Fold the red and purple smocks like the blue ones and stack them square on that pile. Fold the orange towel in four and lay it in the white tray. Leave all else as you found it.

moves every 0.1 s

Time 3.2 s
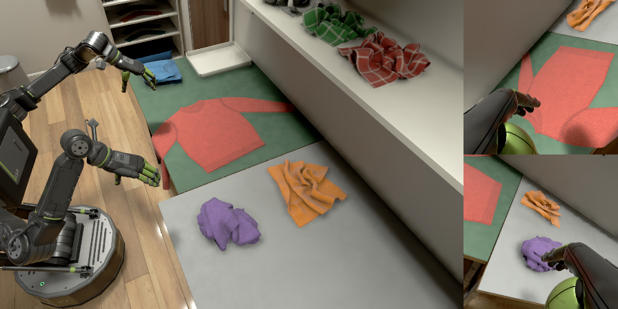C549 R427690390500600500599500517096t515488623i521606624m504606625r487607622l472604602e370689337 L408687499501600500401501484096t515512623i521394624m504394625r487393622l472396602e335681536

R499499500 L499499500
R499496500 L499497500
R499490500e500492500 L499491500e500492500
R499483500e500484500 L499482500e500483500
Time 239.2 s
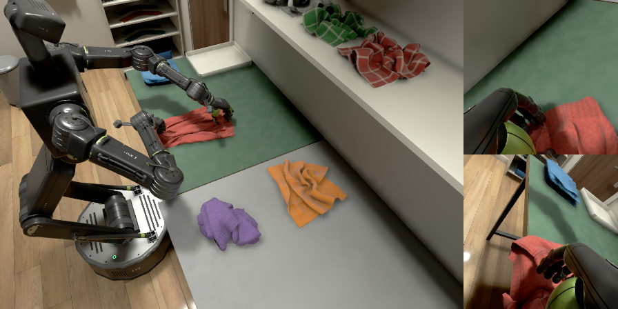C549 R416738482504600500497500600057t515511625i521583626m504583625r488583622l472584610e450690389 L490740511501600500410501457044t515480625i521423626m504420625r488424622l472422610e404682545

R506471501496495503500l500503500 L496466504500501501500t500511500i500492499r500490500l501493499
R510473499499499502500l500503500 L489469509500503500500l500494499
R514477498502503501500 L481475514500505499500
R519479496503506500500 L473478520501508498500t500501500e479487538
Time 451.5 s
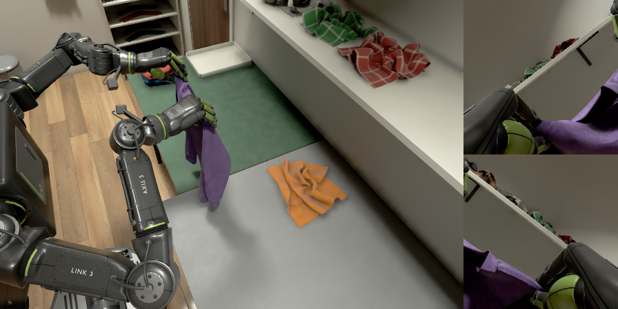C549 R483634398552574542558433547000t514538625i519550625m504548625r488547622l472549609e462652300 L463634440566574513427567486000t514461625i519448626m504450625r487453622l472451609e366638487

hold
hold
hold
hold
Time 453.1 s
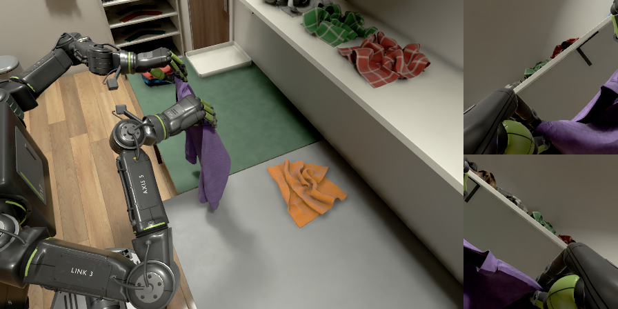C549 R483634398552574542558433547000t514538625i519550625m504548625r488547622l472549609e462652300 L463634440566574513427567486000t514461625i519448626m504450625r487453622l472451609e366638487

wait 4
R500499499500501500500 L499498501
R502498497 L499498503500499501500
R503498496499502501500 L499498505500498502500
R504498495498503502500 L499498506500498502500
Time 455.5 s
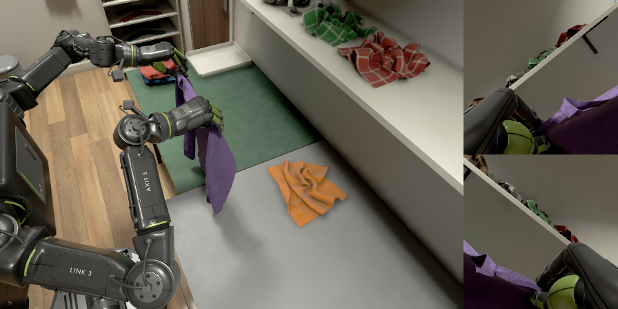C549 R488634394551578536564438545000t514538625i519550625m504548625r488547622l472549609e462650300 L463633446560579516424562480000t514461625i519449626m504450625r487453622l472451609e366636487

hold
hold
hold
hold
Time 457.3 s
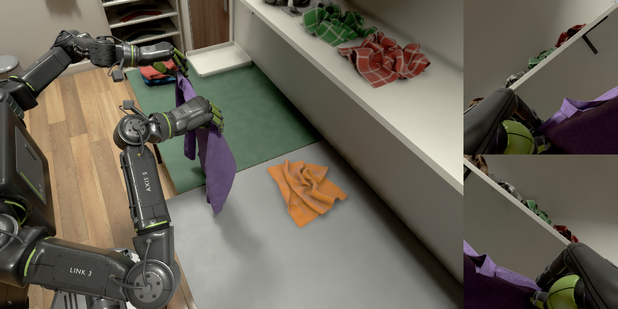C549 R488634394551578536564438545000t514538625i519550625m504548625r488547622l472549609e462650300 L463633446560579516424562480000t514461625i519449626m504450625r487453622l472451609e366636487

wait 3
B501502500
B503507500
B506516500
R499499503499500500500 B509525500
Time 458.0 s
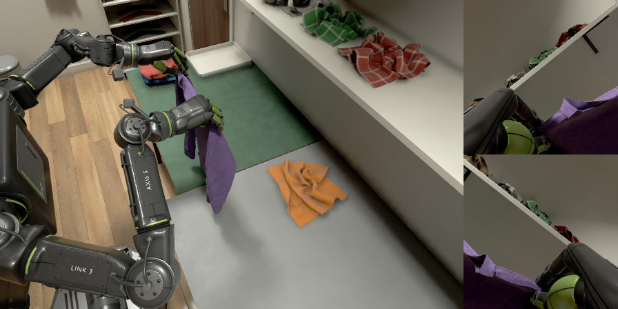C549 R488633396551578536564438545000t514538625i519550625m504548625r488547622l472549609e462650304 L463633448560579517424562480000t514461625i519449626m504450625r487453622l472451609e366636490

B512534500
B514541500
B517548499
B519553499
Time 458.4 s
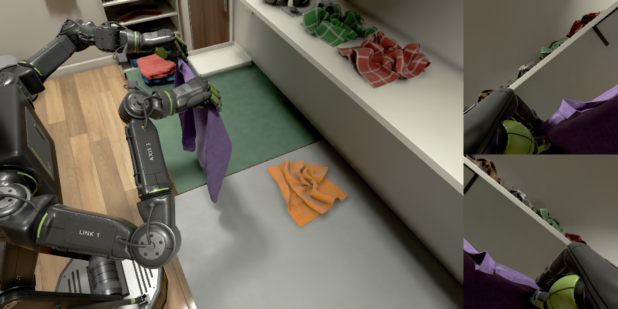C549 R485634416551579535564438545000t514538625i519550625m504548625r488547622l472549609e460649323 L461633468560579516424562480000t514461625i519449626m504450625r487453622l472451609e363636509

B520556500
B521559500
B521560499
B521560499
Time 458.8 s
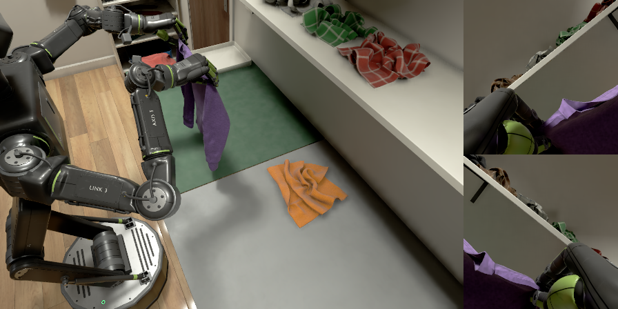C549 R483634443551579535564438545000t514538625i519550625m504548625r488547622l472549609e457650349 L458633495560579516424562480000t514461625i519449626m504450625r487453622l472451609e361636536

B521559500
B521557500
B519552500
B516546500
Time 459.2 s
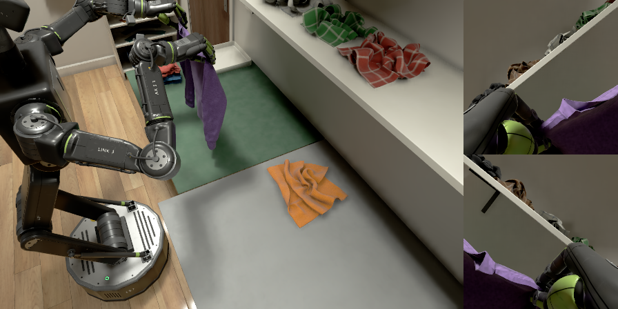C549 R480634470551579535564438545000t514538625i519550625m504548625r488547622l472549609e454650376 L456633522560579516424562480000t514461625i519449626m504450625r487453622l472451609e359636563

B514540499
B512533499
B509525500
B505516500
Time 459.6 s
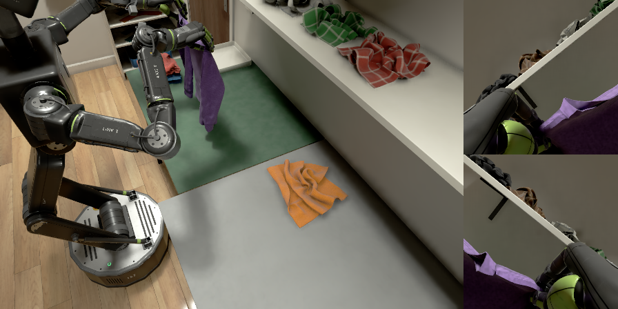C549 R478633486551579535564438545000t514538625i519550625m504548625r488547622l472549609e452650391 L454633538560579516424562480000t514461625i519449626m504450625r487453622l472451609e358636578

hold
hold
hold
hold
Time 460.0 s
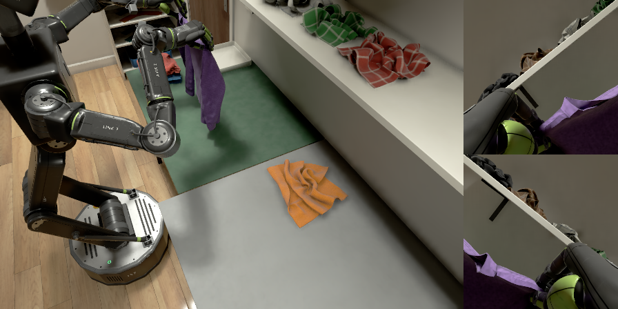C549 R478633486551579535564438545000t514538625i519550625m504548625r488547622l472549609e452650393 L454633538560579516424562481000t514461625i519449626m504450625r487453622l472451609e357636580

hold
hold
hold
hold
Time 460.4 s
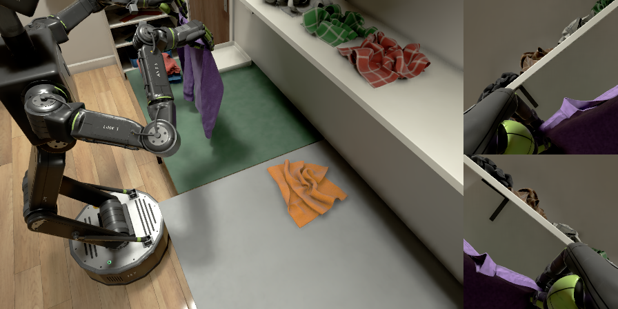C549 R478634487551579535564438545000t514538625i519550625m504548625r488547622l472549609e452650393 L454633539560579516424562480000t514461625i519449626m504450625r487453622l472451609e357636580

hold
hold
hold
R500499500499499501500 L500499500500501501500
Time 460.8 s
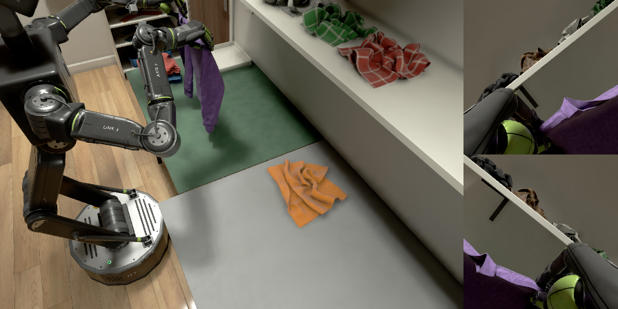C549 R478633486551579535564438545000t514538625i519550625m504548625r488547622l472549609e452650393 L454633539560579516424562480000t514461625i519449626m504450625r487453622l472451609e357636580

R502500501499498502500 L502500501499503502500
R504500500499498503500 L503501501499505504500
R504501500498497503500 L504501501499506505500
R505500500497496503500 L505500501499506505500
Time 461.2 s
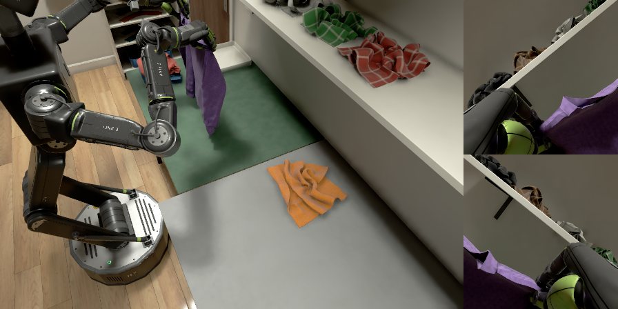C549 R480634487546582535565442549000t514538625i519550625m504548625r488547622l472549609e452649393 L456634539556582511419557485000t514461625i519449626m504450625r487453622l472451609e357636580

R505500500497496504500 L505501501499506505500
R505501500497497504500 L505501501499507505500
R505501501497496504500 L504501502499507505500
R505501501497496503500 L504501502499506505500
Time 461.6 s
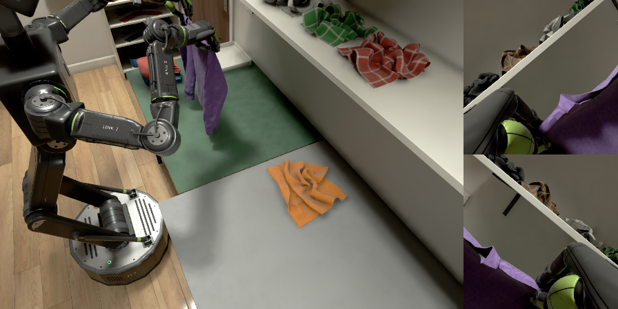C549 R483635488539586533565449556000t514538625i519550625m504548625r488547622l472549609e452648393 L458635540550587505414550492000t514461625i519449626m504450625r487453622l472451609e357635580

R505501500497497503500 L505501501500506505500
R505501500497497504500 L505500501500507505500
R504501501497496504500 L505500501500507505500
R504501501497496503500 L505501501500506505500
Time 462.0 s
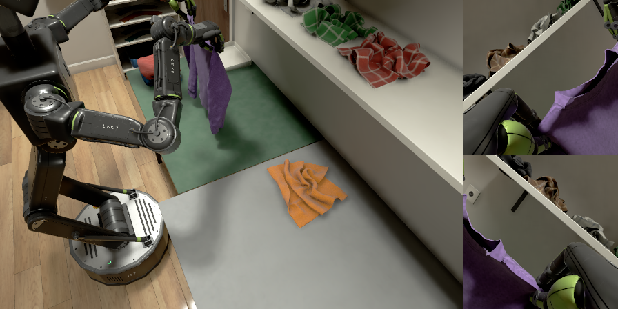C549 R485637488533589531565455561000t514538625i519550625m504548625r488547622l472549609e452647394 L461636541543590500410543501000t514461625i519449626m504450625r487453622l472451609e359634579

R505501501497496503500 L504501501500506505500
R504500501498497503500 L504500501500506504500
R503500500498498503500 L503500500500505504500
R502500500498498502500 L502500500500503503500
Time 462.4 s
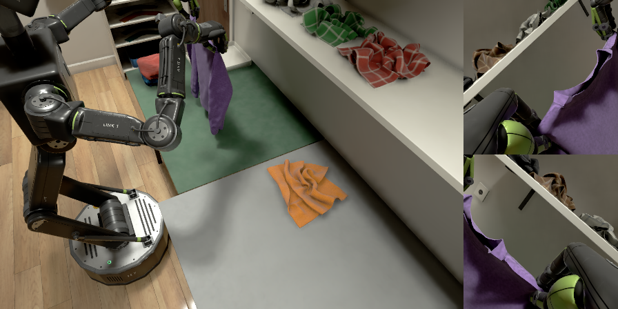C549 R487637489527592529564461566000t514538625i519550625m504548625r488547622l472549609e453646395 L463637541536593496407536509000t514461625i519449626m504450625r487453622l472451609e362633578

R502500499 L501499500501502502500
R500499499499499500500 L500499500
R499499499
hold
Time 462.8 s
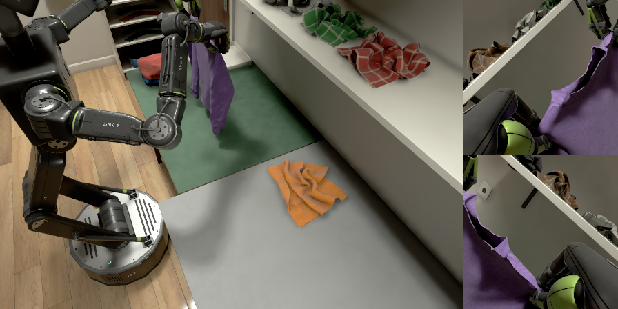C549 R488638489526593528563462568000t514538625i519550625m504548625r488547622l472549609e453646396 L463638541534594496407534511000t514461625i519449626m504450625r487453622l472451609e363633577

hold
hold
hold
hold
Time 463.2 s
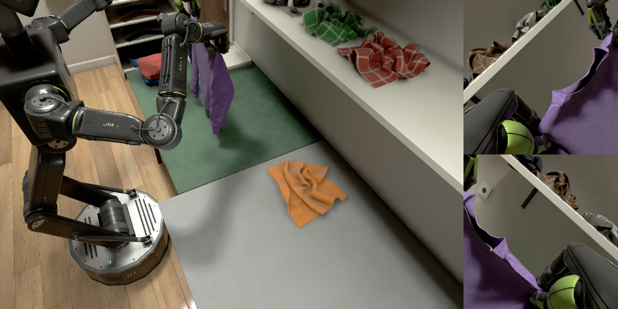C549 R488638489526593528563462568000t514538625i519550625m504548625r488547622l472549609e453646396 L463638541534594496407534511000t514461625i519449626m504450625r487453622l472451609e363633577

hold
hold
hold
hold
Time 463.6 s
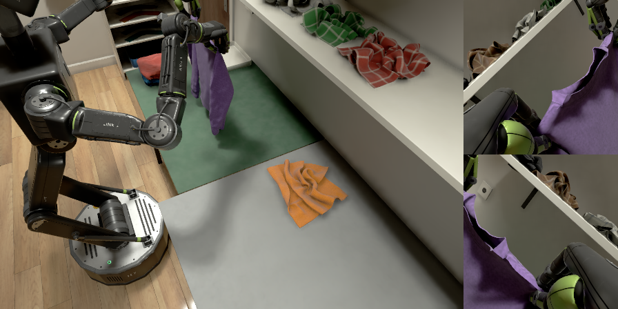C549 R488638489526593528563462568000t514538625i519550625m504548625r488547622l472549609e453646396 L463638541534594496407534511000t514461625i519449626m504450625r487453622l472451609e363633577

hold
hold
hold
hold
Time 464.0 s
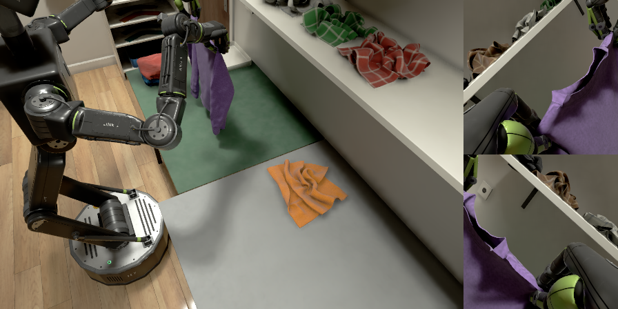C549 R488638489526593528563462568000t514538625i519550625m504548625r488547622l472549609e453646396 L463638541534594496407534511000t514461625i519449626m504450625r487453622l472451609e363633577

hold
hold
R503499501501500499500 L502499501500498498500
R507499503502501498500 L506499503499495496500e502499499
R512500506503501497500 L512500506500491494500
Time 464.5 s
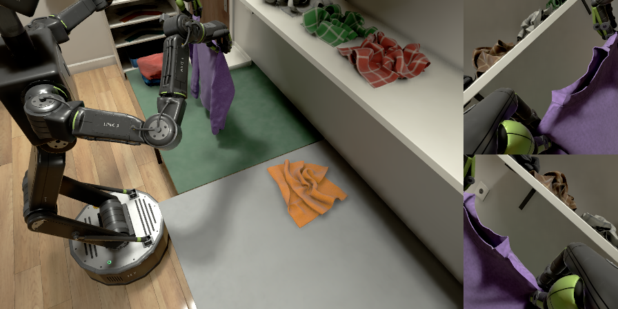C549 R490638490528592529563460567000t514538625i519550625m504548625r488547622l472549609e453646396 L466638543538592498408538506000t514461625i519449626m504450625r487453622l472451609e363633578

R517500508505501496500 L517500509500489492500
R521501509506502494500 L520502510500490490500
R523501509507503493500 L521502511501491489500
R525504511509504491500 L524503512501492487500
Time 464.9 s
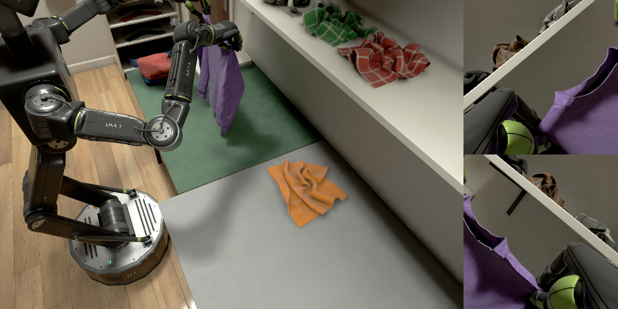C549 R501639495537586537561448560000t514538625i519550625m504548625r488547622l472549609e453650398 L476638548551586505415552493000t514461625i519449626m504450625r487453622l472451609e365636576

R527506513510505490500 L527506513502493485500
R523511511508505491500 L523511511502494488500
R516516508505505494500e498514506 L516517507501495493500
R509526505501504499500 L509526503501496498500
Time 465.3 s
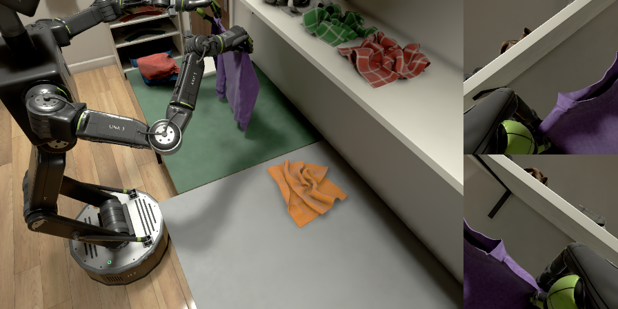C549 R511645500548577541559437550000t514538625i519550625m504548625r488547622l472549609e452657401 L486645552562577511424563487000t514461625i519449626m504450625r487453622l472451609e369644574

R503534502499504501500 L503535501500497502500e503515497
R497536499498503502500 L498536499499498503500e501515498
R492533496498502503500 L493533497499498503500e497515500
R486532493498502503500 L486532493500498504500
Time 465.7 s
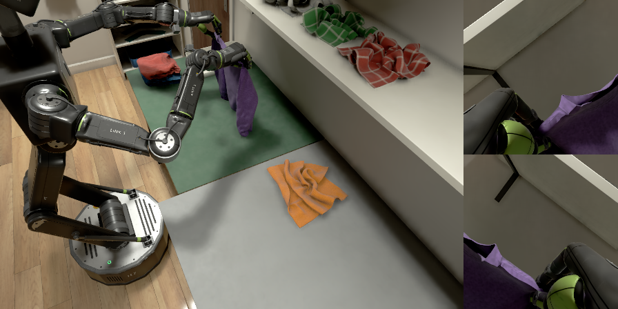C549 R510661499547580537563441549000t514538625i519550625m504548625r488547622l472549609e450664401 L485661552558580512421559483000t514461625i519449626m504450625r487453622l472451609e369651574

R482531491498502503500 L481530491500498504500
R478529490497501503500 L478529489499499504500
R476529489497501503500 L476530488499499504500
R476529489498501503500 L476529489499499503500
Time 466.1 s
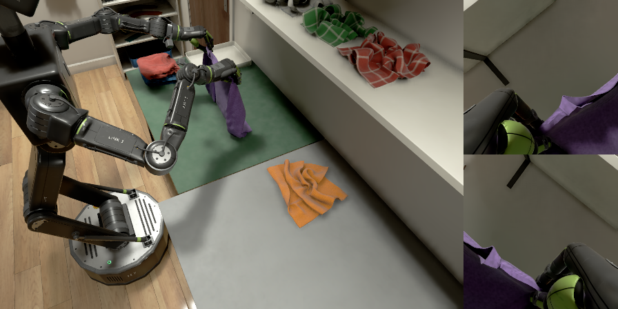C549 R500675494544584533567445550000t514538625i519550625m504548625r488547622l472549609e447672395 L475675547553584512419555481000t514461625i519449626m504450625r487453622l472451609e364658575

R476528489498500502500 L476528489499500503500e488512503
R477527489498500502500 L477527489499500503500e488510503
R478527490498500502500 L478526489500500503500e489511502
R478526489498500502500 L477527489500500503500e489512501
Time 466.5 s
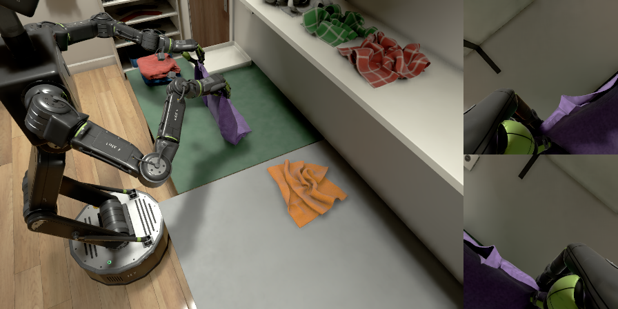C549 R490687490541586531568448552000t514538625i519550625m504548625r488547622l472549609e442678389 L465687543550586512416551481000t514461625i519449626m504450625r487453622l472451609e358663577

R476526489499500502500 L476527489
R475526489499500502500e489510486 L476526488499500502500
R475526489498500502500 L475526488499500503500
R475525488498500502500 L475525488
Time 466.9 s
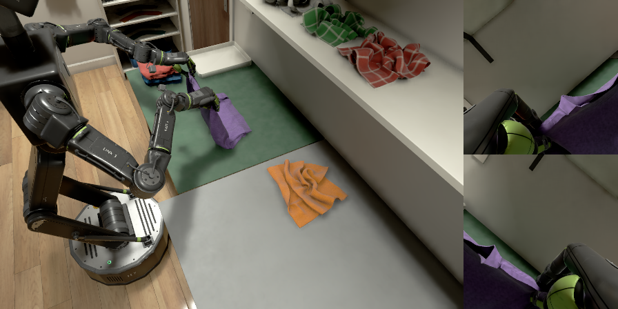C549 R479699485539587529570451552000t514538625i519550625m504548625r488547622l472549609e437683383 L455699538547587511415549480000t514461625i519449626m504450625r487453622l472451609e352669577

R474525488 L474525488500500502500
R474524488499500501500 L474524488500500502500
R474524488499500502500 L474524487499501502500
R473523488499500502500 L473523487499500502500e487509499
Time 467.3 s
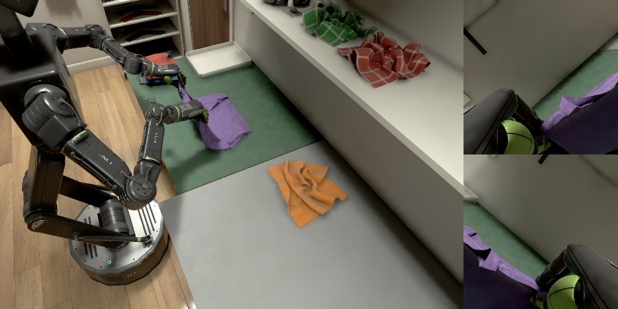C549 R468711480537589528571454553000t514538625i519550625m504548625r488547622l472549609e430689377 L443711532545589510413546480000t514461625i519449626m504450625r487453622l472451609e345675576

R473522487499500502500 L472522487500500502500e488508499
R473521487498500502500 L472521487500500502500
R472520487e487505488 L472520487499500502500
R471519487499500501500 L472519487499500503500
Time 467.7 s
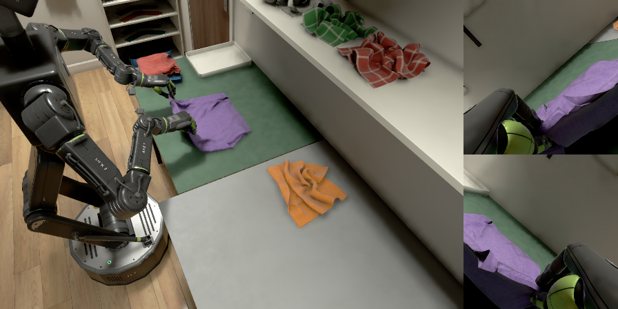C549 R456720474535590526572456554000t514538625i519550625m504548625r488547622l472549609e424692371 L431720527542590509412543480000t514461625i519449626m504450625r487453622l472451609e339679575

R471519486498500502500 L472518486
R470517486498500502500 L470517485500500502500
R470514486498500502500 L469515485500500503500e488507497
R468514486498500503500 L468514485499500503500e488506497
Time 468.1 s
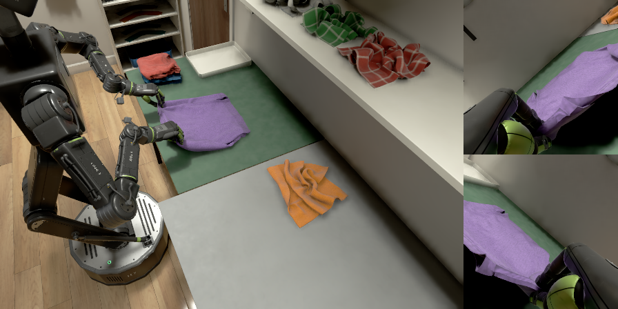C549 R443728468532592524573460555000t514538625i519550625m504548625r488547622l472549609e416694366 L418728521539592509411540479000t514461625i519449626m504450625r487453622l472451609e333683574

R468515485 L468515485499500503500e487508496
R470516485499500501500 L469516486e486509495
R472517487 L472517487
R475519489 L476519488
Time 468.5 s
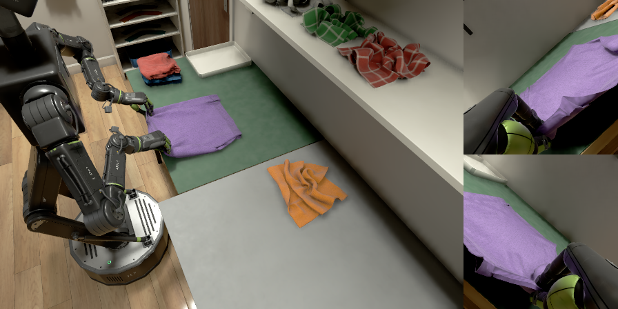C549 R430736462531592523574462555000t514538625i519550625m504548625r488547622l472549609e409696361 L405736515537592509410538479000t514461625i519449626m504450625r487453622l472451609e327687571

R480519491 L480519490
R486515493 L485515493
R490511496500499501500 L490510495
R495506498 L495505498
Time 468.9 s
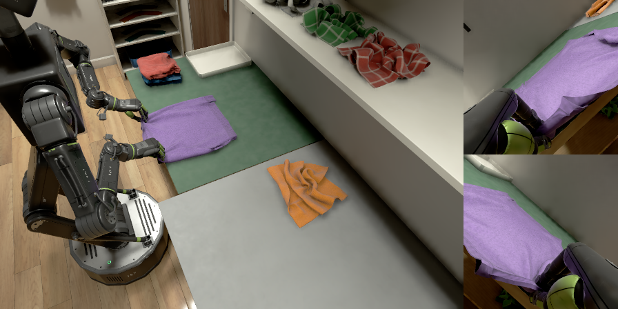C549 R424742459530593523574462556000t514538625i519550625m504548625r488547622l472549609e403697359 L400742512537592509410538479000t514461625i519449626m504450625r487453622l472451609e323691569

hold
L500500500
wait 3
L500499500
R501499500e503499501
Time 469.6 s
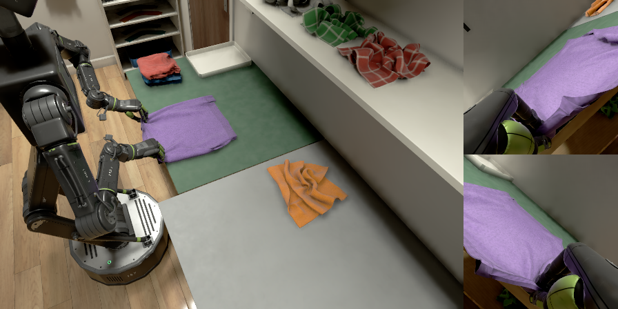C549 R424742459530593523574463556000t514538625i519550625m504548625r488547622l472549609e403697358 L400742512537593509410538479000t514461625i519449626m504450625r487453622l472451609e323691569

Re503499501 L500500501
hold
L500499500
hold
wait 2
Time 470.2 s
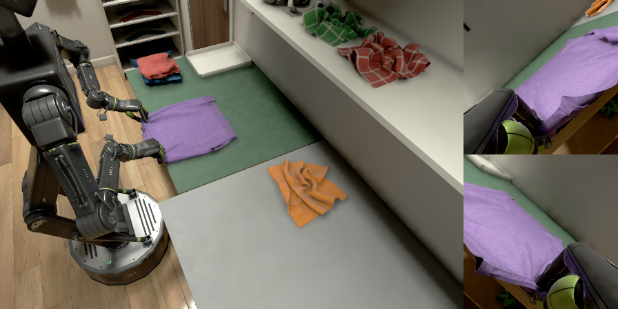C549 R424742459530593523574463556000t514538625i519550625m504548625r488547622l472549609e404697359 L400742512537593509410538479000t514461625i519449626m504450625r487453622l472451609e323691569

L499499500500500501500t504475489i500514494m500504497r500498500l499498500
L499498500t502493496i501498500m499492500r500492500l498489502
R500500500499501501500 L500497500500500501500t501515499i502482501m500481500r499475501l499477501
L500496499t501523500i501479500m500476501r499473500l501476500
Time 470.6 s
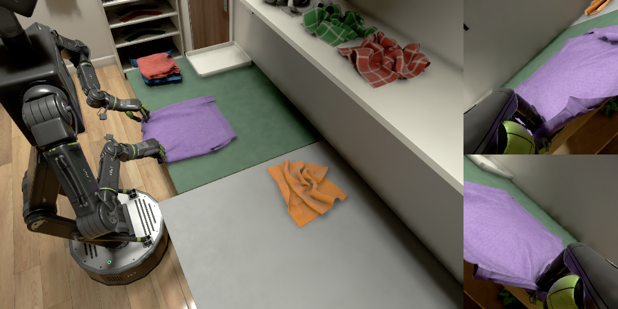C549 R425742459529593522575464556000t514538625i519550625m504548625r488547622l472549609e404697359 L400742512536593509409537479012t515466624i521440627m504437625r487437623l470434611e323690569

Lt501525500i501477498m500482500r500480499
R499498500500500501500 L499497500500500501500t500513500i500487499m500490500r501491499l501491499
L499497500t500504500l501495499
R500499499499500501500 L500497500499500501500i500499500
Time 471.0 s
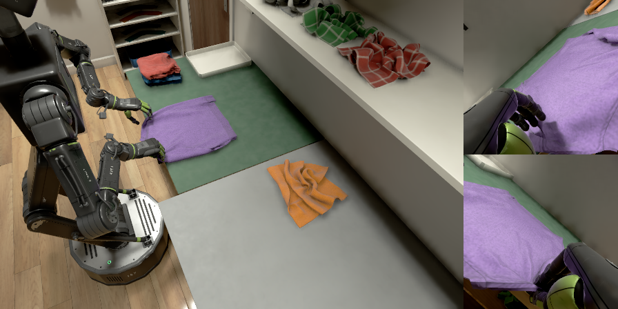C549 R424742459528594522575465556000t514538625i519550625m504548625r488547622l472549609e404697359 L400741512534594508409535479047t515485624i521422625m504423625r487423622l472421609e323690569

L500497499t500499500
L499497499500500501500
hold
hold
hold
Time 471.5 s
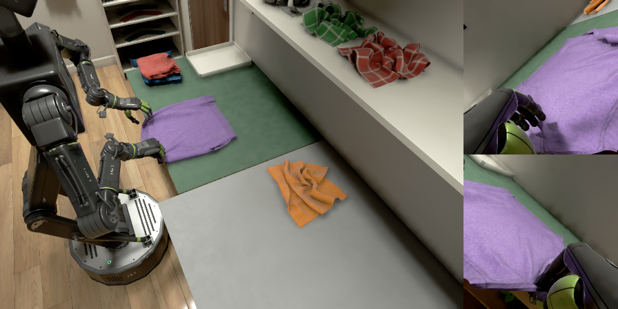C549 R424742459527594521575465556000t514538625i519550625m504548625r488547622l472549609e405697359 L399740512533594508409534479046t515484624i521423625m504423625r488423622l473420609e324690569

L500498500500501500500
R500499500498500502500 L503489501500502502500
R501499501497500503500 L506479503499504504500e509486510
R501499501497500504500 L511470503499507506500e513479515
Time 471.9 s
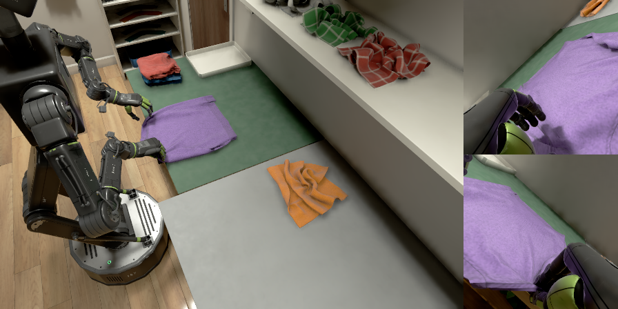C549 R425742459525595518576469557000t514538625i519550625m504548625r488547622l472549609e405697360 L401734513530595506406530483046t515484624i521423625m504423625r488423622l473420609e325687572

R501499501496500506500 L514465503499509507500e516476515
R501499501496500506500 L516468502499510506500e516476514
R500499500497500504500 L517474501499511505500e516477512
R500499500497500503500 L518479499499512505500
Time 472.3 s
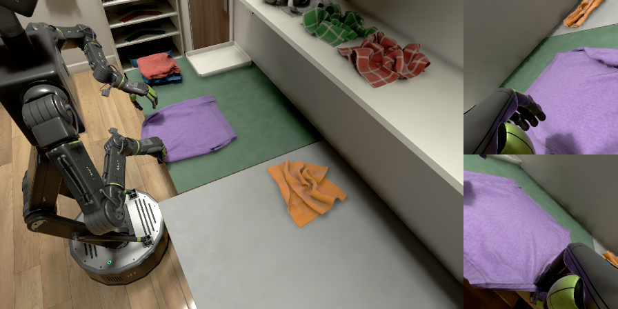C549 R425742459517598513578478559000t514538625i519550625m504548625r488547622l472549609e408697362 L408721513522598501402522498046t515484624i521423625m504423625r488423622l473420609e332677578

R500499500497500504500 L520481498500512505500
R501498500497500504500 L521482496500512504500
R501499500498500503500 L523483494500513503500
R500499500498500503500 L524485493500513503500
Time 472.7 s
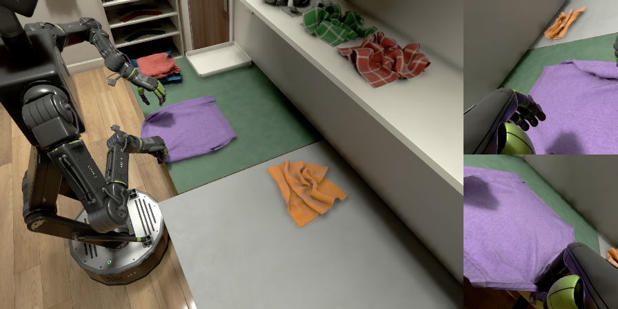C549 R425742460512599509579485559000t514538625i519550625m504548625r488547622l472549609e410697363 L418714511515599498403515518046t515484624i521423625m504423625r488423622l473420609e341669580

R500499500498500503500 L525487492500513503500
R500499500498500502500 L527489489500514503500
L528491488500514502500
R499499499499500501500 L526493489500514501500
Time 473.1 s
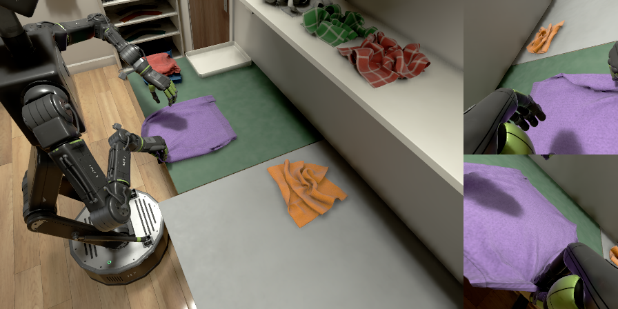C549 R425742460509599507579488560000t514538625i519550625m504548625r488547622l472549609e411697365 L430710506510599496408511538046t515484624i521423625m504423625r488423622l473420609e354664578

L522496490500512501500
L517497492500509500500e518492494
R499499500 L512497494500506499500
L506498497500503499500
